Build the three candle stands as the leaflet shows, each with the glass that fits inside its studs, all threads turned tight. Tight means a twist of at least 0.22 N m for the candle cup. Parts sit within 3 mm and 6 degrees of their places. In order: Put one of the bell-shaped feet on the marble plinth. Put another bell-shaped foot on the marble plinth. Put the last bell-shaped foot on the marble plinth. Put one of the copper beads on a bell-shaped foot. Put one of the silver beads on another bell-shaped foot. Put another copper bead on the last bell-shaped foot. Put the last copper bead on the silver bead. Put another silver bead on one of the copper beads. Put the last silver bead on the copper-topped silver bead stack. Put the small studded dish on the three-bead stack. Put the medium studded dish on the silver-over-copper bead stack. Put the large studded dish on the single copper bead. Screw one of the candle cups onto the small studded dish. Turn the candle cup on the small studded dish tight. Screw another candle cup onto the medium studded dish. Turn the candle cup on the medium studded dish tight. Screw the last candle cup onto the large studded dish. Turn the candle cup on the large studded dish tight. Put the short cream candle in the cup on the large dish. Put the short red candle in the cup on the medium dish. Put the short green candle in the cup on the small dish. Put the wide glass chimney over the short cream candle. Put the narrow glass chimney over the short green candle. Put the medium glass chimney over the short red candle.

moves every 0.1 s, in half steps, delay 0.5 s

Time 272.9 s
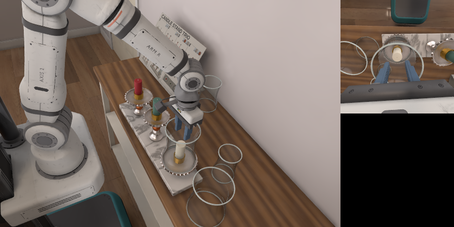C545 R520654391500600500444500583037e446539382

R574468500
R593498501
R597518500
R593532501
R591542500
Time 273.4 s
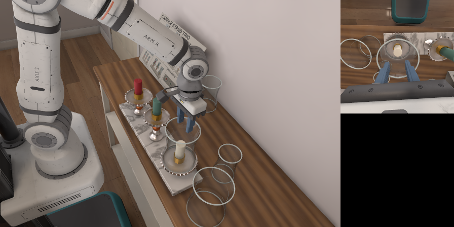C545 R522643391500600500444500583037e441538382

R587556501
R576568501
R561578502
R544586501
R527582501
